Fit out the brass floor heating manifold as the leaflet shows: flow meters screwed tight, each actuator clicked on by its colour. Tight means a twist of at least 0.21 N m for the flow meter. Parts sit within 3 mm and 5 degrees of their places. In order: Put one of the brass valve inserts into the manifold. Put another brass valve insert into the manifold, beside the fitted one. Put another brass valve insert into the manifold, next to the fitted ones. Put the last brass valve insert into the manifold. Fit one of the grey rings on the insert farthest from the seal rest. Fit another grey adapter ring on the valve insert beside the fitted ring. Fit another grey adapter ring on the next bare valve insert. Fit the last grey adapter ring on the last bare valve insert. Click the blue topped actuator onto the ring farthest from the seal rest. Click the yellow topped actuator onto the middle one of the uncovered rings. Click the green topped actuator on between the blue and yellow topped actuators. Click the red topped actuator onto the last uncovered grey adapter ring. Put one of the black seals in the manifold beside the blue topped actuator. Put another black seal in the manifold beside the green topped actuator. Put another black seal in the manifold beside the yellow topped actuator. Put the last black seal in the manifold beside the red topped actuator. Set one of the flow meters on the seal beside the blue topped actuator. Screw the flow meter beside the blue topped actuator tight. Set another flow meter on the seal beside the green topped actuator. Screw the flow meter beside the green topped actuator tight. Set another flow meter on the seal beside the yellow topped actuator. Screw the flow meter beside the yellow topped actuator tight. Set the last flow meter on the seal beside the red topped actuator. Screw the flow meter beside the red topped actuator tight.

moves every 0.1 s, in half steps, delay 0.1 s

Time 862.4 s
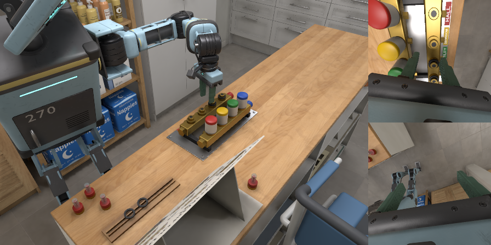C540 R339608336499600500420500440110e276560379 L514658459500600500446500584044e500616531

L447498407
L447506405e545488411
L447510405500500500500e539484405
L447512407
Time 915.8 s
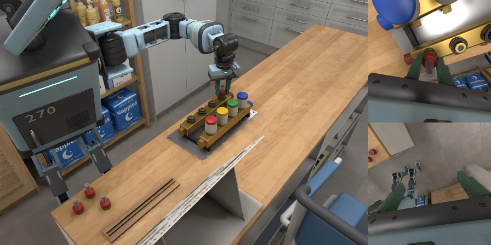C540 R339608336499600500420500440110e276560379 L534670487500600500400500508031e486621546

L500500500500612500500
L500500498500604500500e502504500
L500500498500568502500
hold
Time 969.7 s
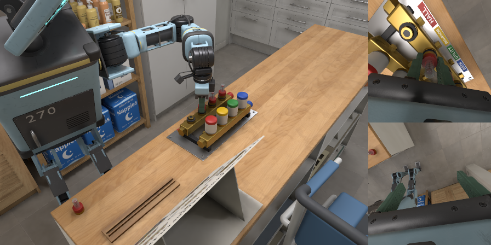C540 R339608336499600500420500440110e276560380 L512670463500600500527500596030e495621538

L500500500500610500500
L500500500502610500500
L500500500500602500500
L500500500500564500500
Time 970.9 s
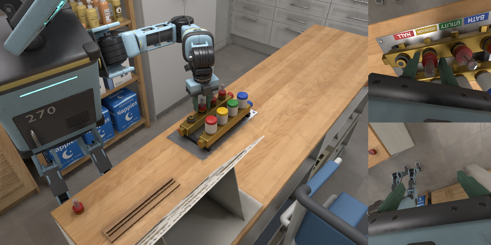C540 R339608336499600500420500440110e276560380 L512670463500600500592500538041e495621538

L500500500500454500500
L500500500500414500500
L500500500500394500500
L500500500500390500500
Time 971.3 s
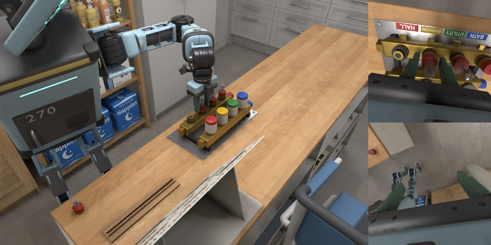C540 R339608336499600500420500440110e276560380 L512670463500600500551500586041e495621537

L500500500500390500500e498504500
L500500500500390500500
L500498500500390500500
L500500500500390500500
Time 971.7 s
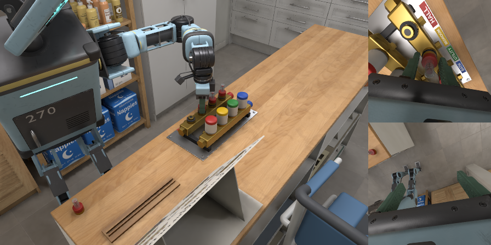C540 R339608336499600500420500440110e276560380 L512670463500600500472500596041e495621538

L500500500500390500500e498502500
L500500500500390500500
L500500500500390500500
L500500500502390500500e498504496
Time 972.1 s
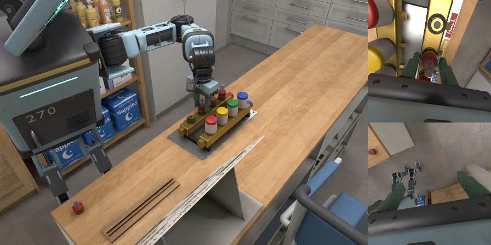C540 R339608336499600500420500440110e276560380 L512670463500600500410500544041e495621538

L500500500502392498500
L500500500500392498500
L500502500500390500500
L500500500500390500500
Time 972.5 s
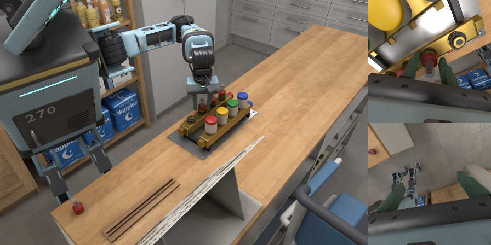C540 R339608336499600500420500440110e276560380 L512670463500600500403500475041e495621537

L500500500500390500500e498504500
L500500500500390500500
L500498500500390498500
L500500500502390500500
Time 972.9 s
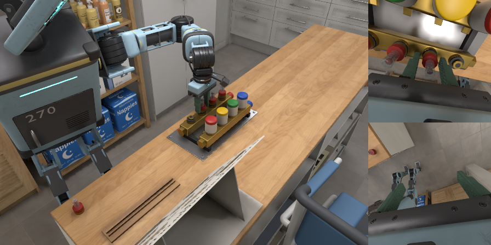C540 R339608336499600500420500440110e276560380 L512670463500600500453500412041e495621538

L500500500500390500500
L500500500500390500500e498504500
L500500500500390500500
L500500500500392500500
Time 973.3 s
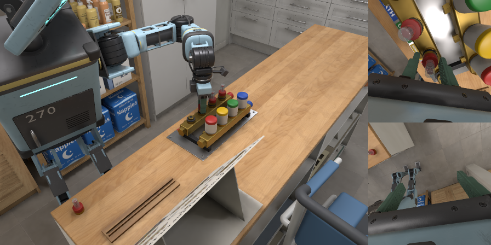C540 R339608336499600500420500440110e276560380 L512670463500600500533500406041e495621538

L500500500502392500500
L500500500502390500500e500502498
L500500498500390500500
L500500500500398498500
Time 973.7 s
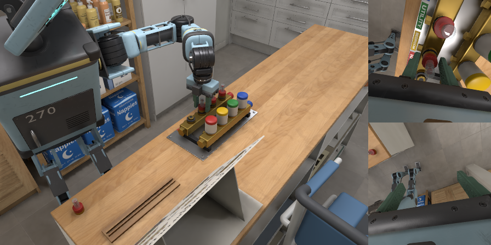C540 R339608336499600500420500440110e276560380 L512670463500600500595500469041e495621537

L500500500500436500500
L500500500500476500500
hold
L500500500500500500460
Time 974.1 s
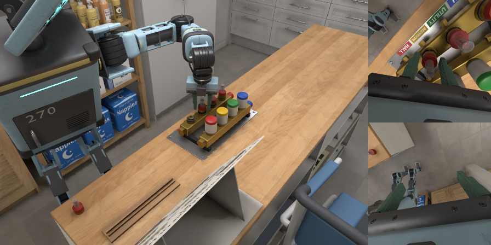C540 R339608336499600500420500440110e276560380 L512670463500600500599500488040e495621538

hold
hold
hold
L500500500500508500500
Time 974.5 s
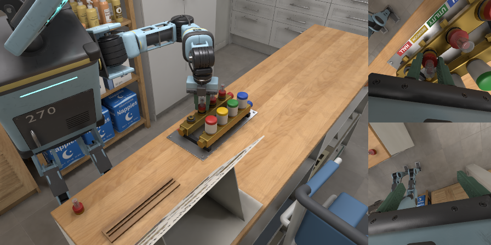C540 R339608336499600500420500440110e276560380 L512670463500600500599500488030e495621538

L500500500500546500500
Re500498500 L500500500500588500500e500506500
L500500500500606500500
L500500500500610500500
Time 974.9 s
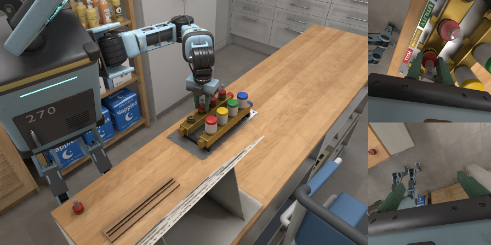C540 R339608336499600500420500440110e276560380 L512670463500600500579500439030e495621537

L500500500500610500500
L500500500500610502500
L500500500500610502500e498504498
Re496504494 L498500500500610500500
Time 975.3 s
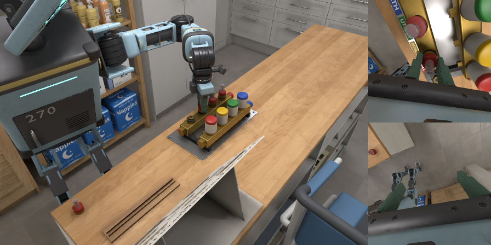C540 R339608336499600500420500440110e276560380 L512670463500600500498500400030e495621537

L498500500500610500500
L498500500500610500500
L500500502500608500500
L500500502500610500500e498504500
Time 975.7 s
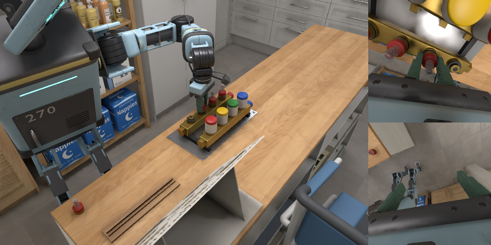C540 R339608336499600501420500440110e276560379 L512670463500600500433500426030e495621537

L500500502500610500500
L500500502500610502500
L500500502500610502500
L500500502500610502500e498504498
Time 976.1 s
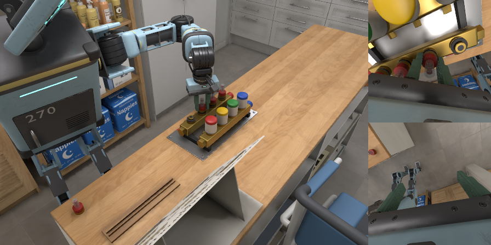C540 R339608336499600500420500440110e276561379 L512670463500600500400500499030e495621538

L500500502500610502500
L500500502500610502500
L500500502500608500500
L500500502502608500500
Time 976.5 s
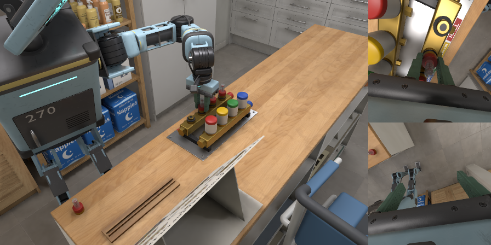C540 R339608336499600500420500440110e276560379 L512670463500600500431501572030e495621538

L500500502502610500500e500502498
L500500502502610500500
L500500502502610500500
L500500502502610500500
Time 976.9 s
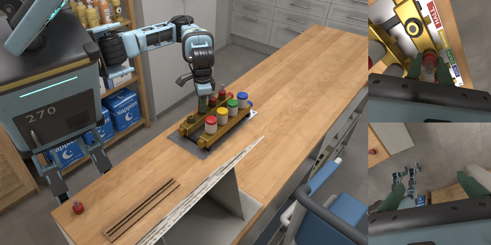C540 R339608336499600500420500440110e276561379 L512670463500600500506500600030e495621538

L500500500502610500500e500502498
L500500500502610500500
L500500500500610500500
L500500500500602500500
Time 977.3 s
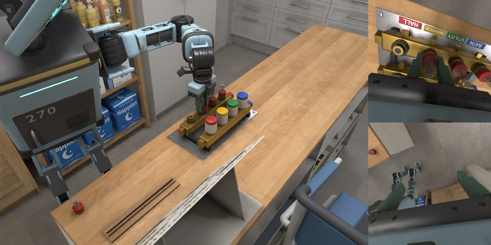C540 R339608336499600500420500440110e276561379 L512670463500600500577500564030e495621538

L500500500502564500500
L500500500502524500500
hold
L500500500500500500500
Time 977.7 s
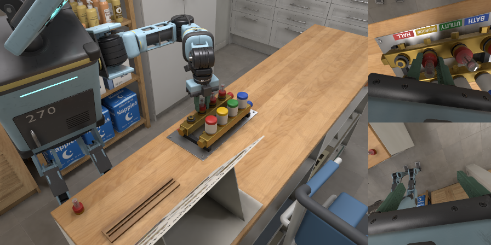C540 R339608336499600500420500440110e276561379 L512670463500600500592500539030e495620537

L500500500500500500511
hold
hold
hold
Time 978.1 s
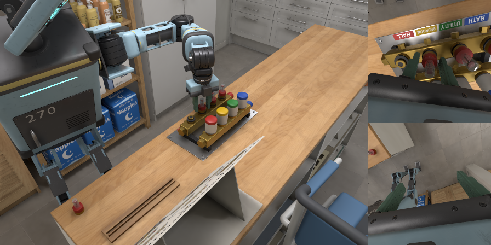C540 R339608336499600500420500440110e276561379 L512670463500600500592500539041e495620537

L500500500500492500500e498506500
L500500500500456500500e498508500
L500500500500418500500
L500500500500400500500
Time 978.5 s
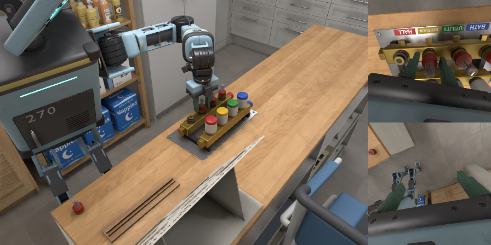C540 R339608336499600500420500440110e276560379 L512670463500600500569500573041e495621537

L500500500500396500500
L500500500500394500500
L500500500500394500500e498504498
L500500500500396500500
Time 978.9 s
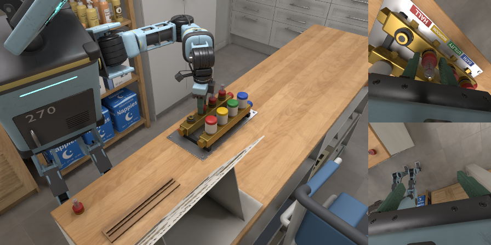C540 R339608336499600500420500440110e276560379 L512670463500600500507500600041e495621538

L500500500500396500500
L500500500502396500500
L500500500500396500500e500502498
L500500500500394500500
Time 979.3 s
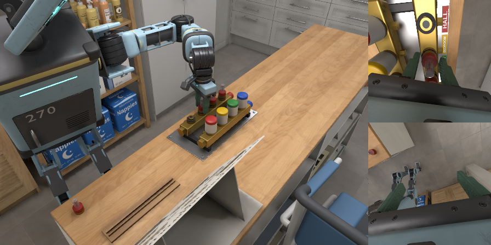C540 R339608336499600500420500440110e276561379 L512670463500600500435500576041e495621537

L500500500500394498500
L500500500500396498500
Re500498500 L500500500500396500500e500504500
L500500500500396500500
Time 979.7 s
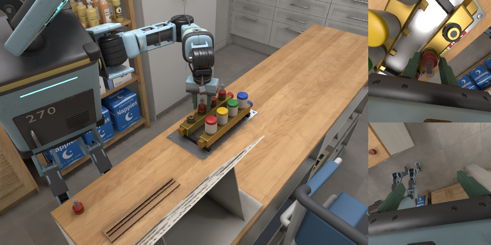C540 R339608336499600500420500440110e276561379 L512670463500600500400500507041e495621538

L500500500500396500500
L500500500500396500500
L500500500500394500500e498504496
L500500500500394500500
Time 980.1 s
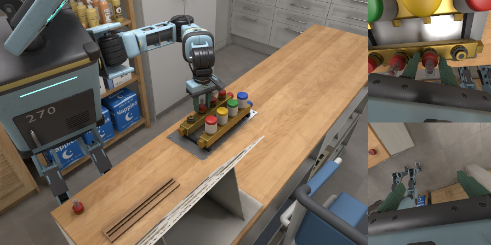C540 R339608336499600500420500440110e276560379 L512670463500600500432500427041e495621538

L500500500500396500500
L500500500502396500500
L500500500502396500500
L500500500500396500500e498504500
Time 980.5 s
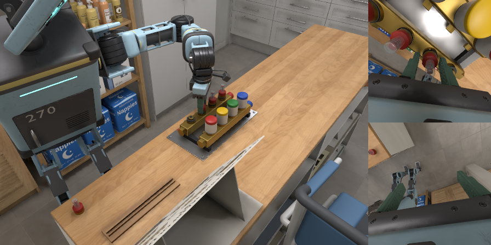C540 R339608336499600500420500440110e276560379 L512670463500600500493500400041e495621537

L500500500500402498500
L500500500500438498500
L500500500500478500500
hold
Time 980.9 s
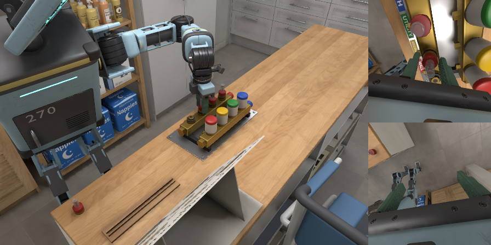C540 R339608336499600500420500440110e276561379 L512670463500600500539500408041e495621538

L500500500500500500460
hold
hold
hold
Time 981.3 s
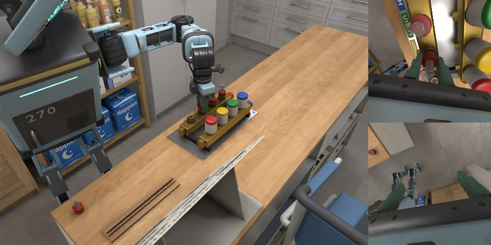C540 R339608336499600500420500440110e276561379 L512670463500600500539500408030e495621538

L500500500500508500500
L500500500500544500500
L500500500500580500500
L500500500500598500500e498504498
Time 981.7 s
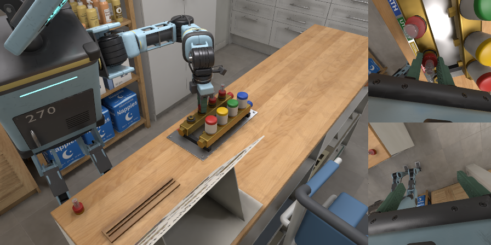C540 R339608336499600500420500440110e276561379 L512670463500600500500500400030e495621538

L500500500500602500500
L500500500500602500500
L500500502500602500500
L500500502500602500500
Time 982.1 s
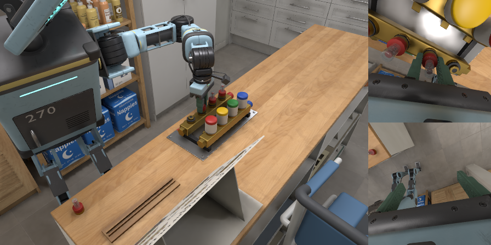C540 R339608336499600500420500440110e276560379 L512670463500600500438500422030e495621538

L500500502500602500500e500502498
L500500500502602500500
L500500500502602500500
L500500502500602500500e498502498
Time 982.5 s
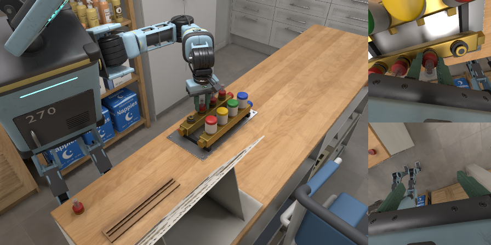C540 R339608336499600500420500440110e276561379 L512670463500600500401500486030e495621537

L500500502500602502500
L500500502500602502500
L500500502500602500500
Re500498500 L500500502500602500500e500504500
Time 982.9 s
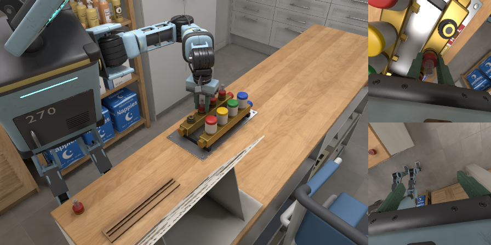C540 R339608336499600500420500440110e276561379 L512670463500600500419500558030e495621538

L500500500500604500500
L498500500500606502500
L498500500502598502500
L500500500502562500500
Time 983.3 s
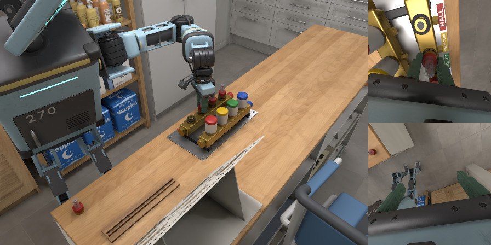C540 R339608336499600500420500440110e276561379 L512670463500600500485500599031e495621537

hold
hold
hold
L500500500500502500510
hold
